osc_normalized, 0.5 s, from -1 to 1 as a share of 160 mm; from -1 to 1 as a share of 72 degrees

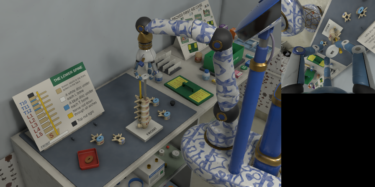R 437 48 1158, -7 1 -100, 98 -19 -7, 43, tips 0 -23 144, 30 13 146, -30 13 146. Base. Camera -268 1214 2102, 43 -67 -61, -85 -53 -1

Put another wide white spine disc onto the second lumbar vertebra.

[-0.005, -0.003, -0.020, -0.003, -0.044, 0.002, 0.60, 0.000, 0.000, 0.000, 0.000, 0.000, 0.000, 0.000, 0.000, 0.000, 0.000, 0.000, 0.000]
